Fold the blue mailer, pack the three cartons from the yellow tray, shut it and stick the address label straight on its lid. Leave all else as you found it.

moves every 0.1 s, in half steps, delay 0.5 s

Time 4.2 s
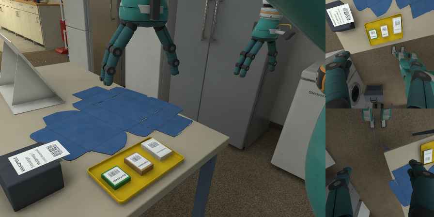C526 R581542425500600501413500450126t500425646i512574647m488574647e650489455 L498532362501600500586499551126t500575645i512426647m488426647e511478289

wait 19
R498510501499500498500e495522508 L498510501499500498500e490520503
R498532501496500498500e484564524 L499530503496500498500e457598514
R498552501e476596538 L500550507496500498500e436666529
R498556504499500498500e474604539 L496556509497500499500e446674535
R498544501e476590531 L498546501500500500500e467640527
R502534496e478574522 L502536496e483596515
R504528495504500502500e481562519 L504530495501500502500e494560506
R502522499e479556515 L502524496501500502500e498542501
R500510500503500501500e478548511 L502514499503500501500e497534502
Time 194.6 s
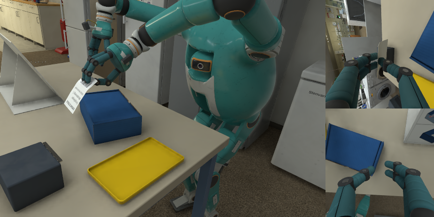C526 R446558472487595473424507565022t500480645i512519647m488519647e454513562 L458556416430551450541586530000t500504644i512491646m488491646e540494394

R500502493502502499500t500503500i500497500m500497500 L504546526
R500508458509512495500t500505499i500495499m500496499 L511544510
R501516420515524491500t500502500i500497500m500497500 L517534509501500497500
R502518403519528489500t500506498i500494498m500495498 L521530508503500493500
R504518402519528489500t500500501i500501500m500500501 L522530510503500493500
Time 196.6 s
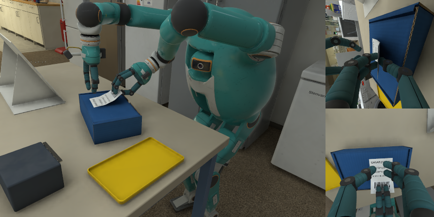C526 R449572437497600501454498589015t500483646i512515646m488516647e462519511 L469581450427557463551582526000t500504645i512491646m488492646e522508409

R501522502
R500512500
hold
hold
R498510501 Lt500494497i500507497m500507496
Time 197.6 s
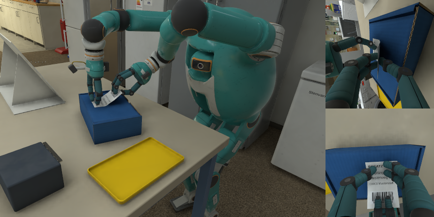C526 R451583439497600500454499589014t500484645i512515646m488516647e460525513 L469581450427557463551582526000t500504645i512491646m488491646e522508409

Rt500496502m500500501 L508496505502504496500t500512500i500494500m500495500
Ri500501501 L521498511505510492500t500512500i500498500
R498512501 L534496517507516484500t500508499i500499501
Rt500502500i500498499m500498499 L541492522508524474500e530462473
Rt500504499i500496499m500497499 L544490515509530469500
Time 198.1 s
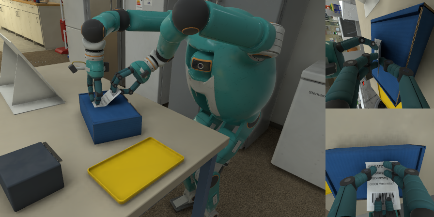C526 R451584439497600500454499589014t500485645i512515646m488516646e460525514 L468579450427557463551582526001t500507645i512488646m488489646e523507409

Rt500502499i500497499m500499500 L547486504508536467500t500499499
Rt500497501i500502501m500502501 L542482484505538466500t500498500
Rt500496502i500503501 L537474468505538469500t500497500
Rt500496502i500504501 L535470453504536472500t500497500
Rt500495503 L531468439502530476500
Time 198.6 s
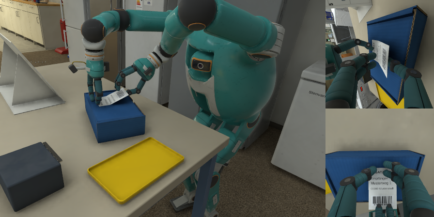C526 R451584439497600500454499589012t500485645i512515646m488514646e460524513 L475578454432569476566572521019t500521645i512484647m488485646e530500402

Ri500504502m500503501 L529466424500522481500t500498500
Rt500494503 L528464411500518484500
Rm500501500 L528464406498516485500
Rt500494502i500503501 L527464405498514485500
Rt500493502 L527464405498512485500
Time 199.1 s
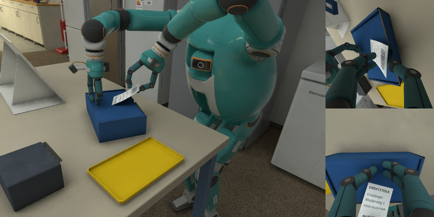C526 R451584439497600500454499589012t500485644i512514646m488514646e460525513 L487572447450587500587550498016t500518645i512485647m488485646e553490386

L525466413496512486500
Ri500504501 L515480447497508490500t500500501
Rt500492503 L503496482500504496500
hold
L498500501
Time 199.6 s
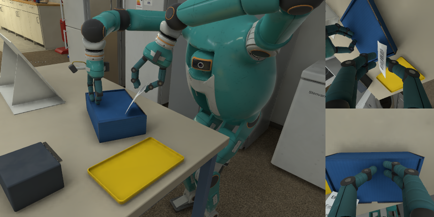C526 R451584439497600500454499589013t500485645i512515646m488516646e460524514 L495561422463593507591538484015t500516645i512485647m488485646e578490376

Rt500491503 Le500492504
hold
hold
Rt500491503
hold
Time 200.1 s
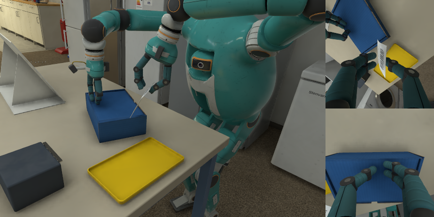C526 R451583439497600500454499589015t500484645i512516646m488516646e460524514 L498558413469595508592532479015t500516646i512485647m488485646e582491375

Rt500490503 Lt500500499
R498510501i500502501 Lt500499500i500505500m500503501
R498490501 Lt500499500m500504501
R492466502 Li500505500m500505500
R465448512500502500500t500499501i500499500 Li500506500m500506500
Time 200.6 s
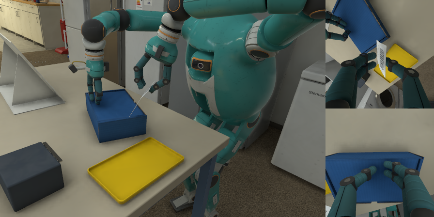C526 R451583439497600500454499589015t500484645i512517647m488516646e460525514 L498558413468595508592532479015t500516646i512485647m488485646e582490375

R440446524500504500500t500506498i500498499 L496500505498498504500i500506500m500506500
R430452531502504499500t500507498 L473504528497484518500i500506500m500506500
R429456529500504500500 L446506554496470533500t500498499i500501499m500501499
R451470520t500503499 L436504569496464540500t500493498i500503498m500503498
R480488510 L436504571495464543500t500489496i500505497m500505497
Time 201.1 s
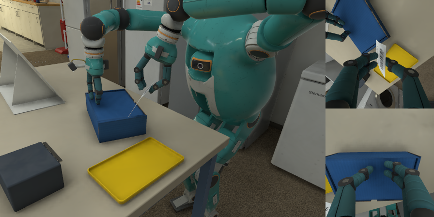C526 R450579439497600500454498589025t500475648i512518647m488516646e460521514 L498558413469595508592532479009t500515646i512489647m488489647e582490375

L434504572495462543500t500488495i500507496m500507496
L428506578496460547500t500492496
L426508579497460549500t500491496i500508497m500508497
R500502500 L430510575497462546500
L447520560498470536500t500492497
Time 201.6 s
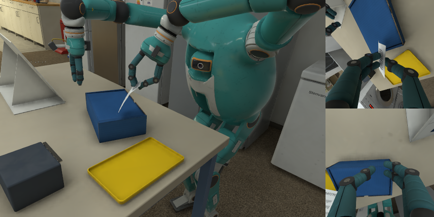C526 R434568446498600500457499590017t500482646i512517646m488516646e459517517 L486559424447584495585553497000t500512645i512495646m488495646e568488380

L472538535499484522500
L494546513500494507500e465532531
L509540507502498499500
R513500494 L518532510502500496500
R539502483 L523530512502500496500t500490496i500508496
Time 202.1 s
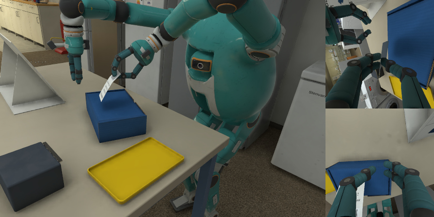C526 R434567446497600500457498590016t500483645i512517646m488516646e459517517 L467561444424556468553582519000t500509644i512497645m488496645e532496402

R560506476 L522532510502500496500
R568506473 L520534506501500495500
R567510479 L516534507501500495500
R563520488 L514536508502500496500
R548522494 L510528505
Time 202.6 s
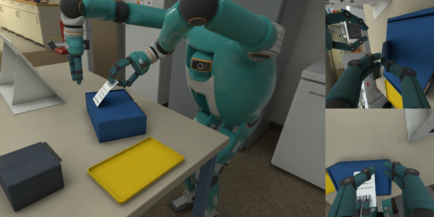C526 R436567445497600500457498590016t500483645i512517646m488516646e459517516 L468571449423553464548585522000t500509644i512497646m488496645e526503406

R522512498 L505514501
hold
hold
R500500500
hold
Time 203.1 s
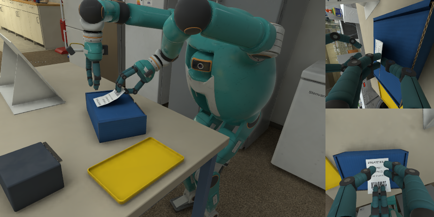C526 R454571440497600500457498590016t500483645i512517646m488516646e460518514 L472580451425557465552582524000t500509644i512497646m488496646e524509407

hold
R500528500
R500552500
R500554500
R500540500
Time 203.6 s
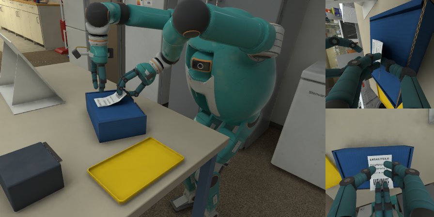C526 R455572440497600500457499590016t500483645i512517646m488516646e460519514 L473581451425557465552582524000t500509644i512497646m488496646e524509407

R503530501
R502522499
R500516500
Rt500498501
hold
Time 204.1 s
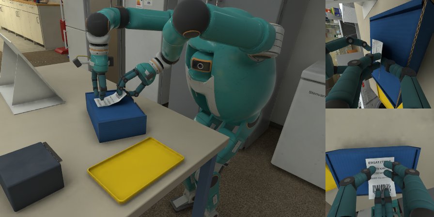C526 R455581440497600501457498590016t500483645i512517646m488516646e459524515 L473581451425557465552582524000t500509644i512497646m488496646e524509407

Rt500497502
Ri500500501 Lt500493497i500507497m500505498
Rt500496502 Lt500498499i500502499m500502499
Lt500501500i500499500m500499500
Rt500495502 Lt500502500i500498500m500498500
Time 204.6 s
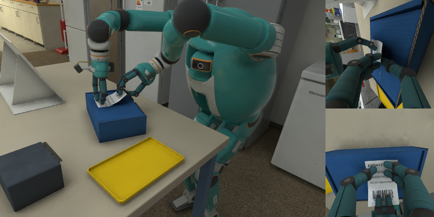C526 R455584439497600500457499590014t500485644i512516646m488516646e459525515 L473581451425557465551582524000t500509644i512496646m488496645e524509407

Lt500503500i500497500m500496500
Rt500495502 Lt500504500i500495500m500495500
Rt500494502 Lt500507500i500491500m500491500
Lt500508501i500492501m500492501
Rt500494503 Lt500507501
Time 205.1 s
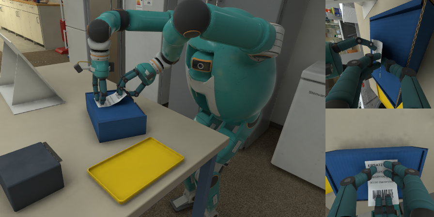C526 R455584439497600500457499590014t500485645i512516646m488516646e459525515 L473581451425557465551582524000t500510645i512495646m488496646e524509407

Rt500494503 Lt500505501
Rt500493503
L501498502i500499500
L504494502t500500499
Rt500492503 L508494505t500499499
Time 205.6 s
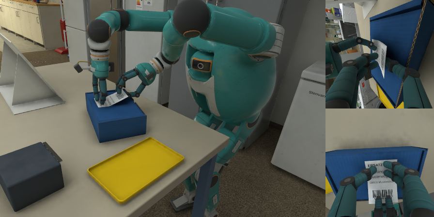C526 R455584440497600500457499590014t500484645i512516646m488516646e459525515 L473581451425557465551582524015t500519645i512487646m488487646e524509407

R499500498500500500500 L499500498t500498499
Lt500497499
Rt500493502 Lt500497500
R500504500t500496501
L500500500t500498500
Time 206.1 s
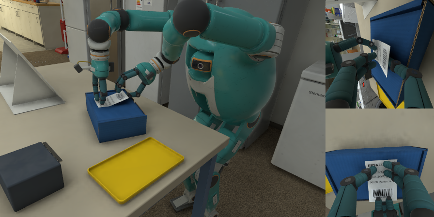C526 R455583440497600499457499590014t500485645i512516647m488516646e459525515 L473580451425557465551583524021t500523646i512485647m488485646e524508408

Rt500498500
hold
Rt500499500
R500506500 L498500501
R500508500t500499500
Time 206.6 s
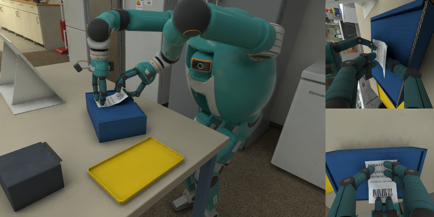C526 R455583439497600499457500590019t500480647i512516647m488516646e459525515 L473580451425557465551582524017t500519645i512485647m488485646e524508407

R500510500t500500499
R500512500 L500500500
R500512500t500501500 L503500501
R500512500t500501500i500498499m500499500 L507500503t500501500
Rt500506499i500495499m500496499 L513498506
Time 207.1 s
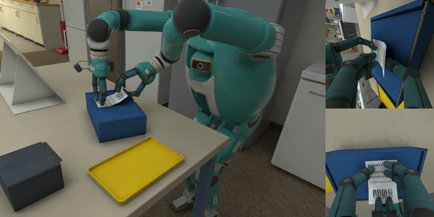C526 R455583439497600499457500590018t500480646i512516647m488516646e459525515 L473580451425557465551582524017t500518645i512485647m488485646e524508407

Rt500510496i500491497m500493497 L516498507
Rt500509497m500493498 L511498507t500499500
Rt500505499i500497499 L505498504
Rt500499501i500501501m500500501
Rt500497502i500504502m500503502 Lt500498499
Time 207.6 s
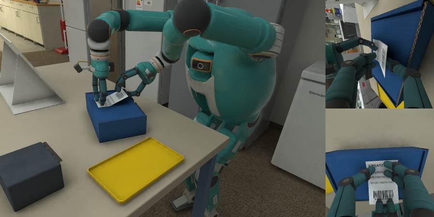C526 R455584439497600499457500590016t500482645i512516646m488516646e459525515 L474580451425557465551582524018t500520646i512485647m488485646e524508408

Rt500496502
R501496502t500495502i500505502m500504502
R501484502t500493503i500507502m500506502
R506480506t500492502i500507501m500507501
R514486512502502499500t500494501i500506501m500506501
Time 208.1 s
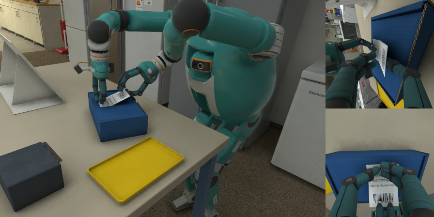C526 R455584439497600499457499590000t500491642i512508644m488509644e459525515 L475580452425557465551582524018t500520646i512485647m488485646e523508408

R519494516502504499500
R521498515502506499500
R517504513
R511508507
R505514504 Lt500501500
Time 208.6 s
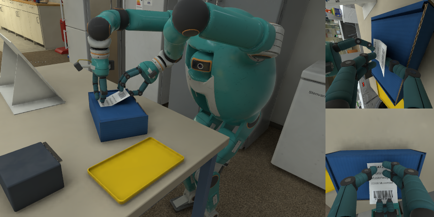C526 R456581440497600500457499590015t500483645i512516646m488516646e459524516 L475579452425557465551582524016t500518645i512485647m488485646e523508408

R501518502
R500520500
R500520500
R500520500t500499501 Lt500499500
Lt500497500
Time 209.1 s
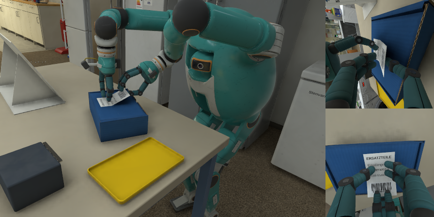C526 R461582443498600501460499591020t500481645i512518646m488518647e458524518 L475579452425557465552582524016t500518645i512485647m488485646e523508408

hold
Rt500497502
L499500498
Ri500499501 L503500501501500497500
R499520503t500496502 L509500504501502497500
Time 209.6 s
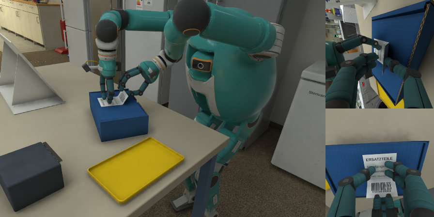C526 R461584443498600500460499592020t500482644i512519646m488519646e458525518 L476579452425557465551582524017t500519645i512485647m488485646e523508408

Ri500498501 L513500506502504496500
Rt500495502 L515500505501506495500
L515498505502506492500
L516498507505508490500
Rt500495502 L512498504504506491500
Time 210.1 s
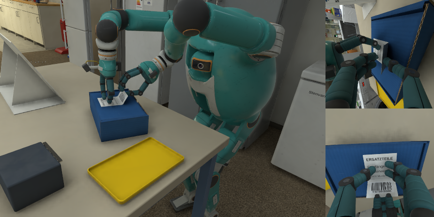C526 R461584443498600500460499591019t500482645i512519646m488519647e458525518 L476580452426558466552582524015t500517645i512485647m488485646e523508408

L504500500
hold
Rt500494502
Rt500494503
hold
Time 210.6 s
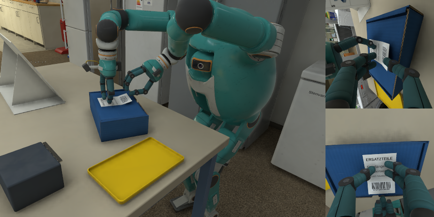C526 R461584443497600500460499592020t500482645i512518647m488518647e458525518 L481579455428564472559577523015t500517645i512485647m488485646e526506405

Ri500499500
L496502498
Rt500493503
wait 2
Rt500492502 L507490489503516486500
Rt500491502 L518480480508532474500
L521474473510536470500
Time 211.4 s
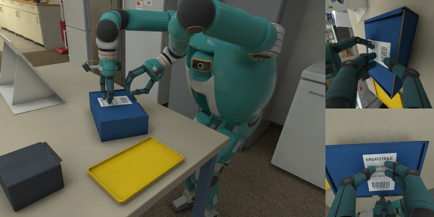C526 R461584443498600499460500592019t500482645i512518647m488519647e458525518 L481579455429564472560577523015t500517645i512485647m488485646e526506405

R500518500 L522474470508534470500t500504500i500496500m500495500
R501500502504500500500i500501500 L526470450504530472500t500513500i500487500m500487500
R507484503t500491503 L527468425502526476500t500517500i500483500m500483500
R527484510 L532464413501524478500
R544496518t500503499 L534464412499522479500e612480461
R531518516t500506498 L534466412499522479500e602488471
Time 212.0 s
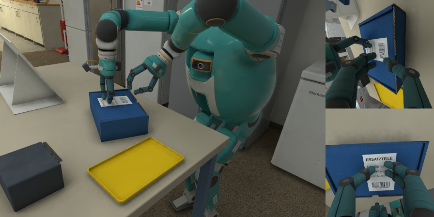C526 R461584443498600499460500592019t500481645i512518646m488518647e458525519 L486575451437577490577563511015t500517645i512485647m488485646e543496390

R510530505t500507498 L531466411499524479500
R500522500t500504499 L532468410499524479500
R498512501 L533470419499522479500
R498496504 L519482454499514487500
R504482507 L503496486
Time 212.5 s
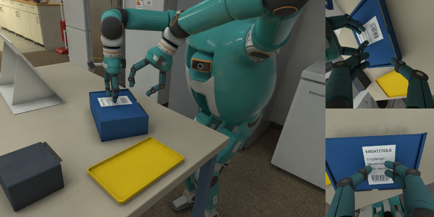C526 R467582446497600501460498591026t500475647i512518646m488518647e457524520 L494566430454589504589546493049t500534645i512468647m488468647e574490377

R527482514
R547496521
R535518516
R513532506
R500524500 L500502500
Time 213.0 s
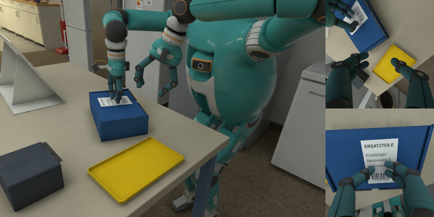C526 R468583446498600501460498592021t500480645i512519646m488518647e457524520 L501559412469594511592533477050t500534645i512467647m488467647e586492374

hold
Rt500498501
hold
Rt500497502
hold
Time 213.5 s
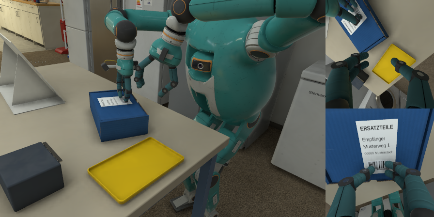C526 R475584449498600500460499591019t500482645i512519646m488518647e457525522 L501558412469594510592533477050t500534645i512467647m488467647e586492374

R497506502
R494474506t500496502
R493436511t500492501i500504500m500504500
R486422532t500487500i500512500m500513500
R477432556t500488499i500514500m500514500
R470442570
R467446573i500505500
R468448575
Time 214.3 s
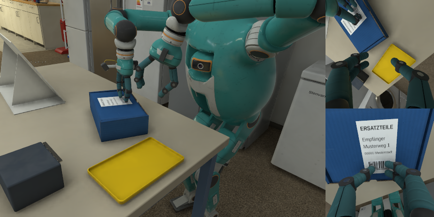C526 R474580450498600501460498592022t500479646i512519646m488519647e456521523 L501559412469595510592533477050t500534645i512467647m488467647e586492374

R471452571
R482470544 L500500500
hold
R499500498
hold
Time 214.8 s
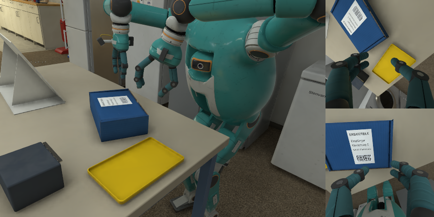C526 R468562467498600501460499592049t500466646i512533647m488533647e453513542 L501559412469594510592533477050t500534645i512467647m488467647e586492374

hold
hold
hold
hold
hold
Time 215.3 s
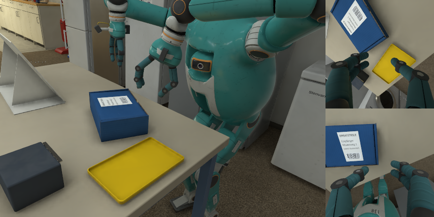C526 R464557475498600501460498591049t500466646i512533647m488533647e453511547 L501559412469594510592533477050t500534645i512467647m488467647e586492374

hold
hold
hold
hold
hold
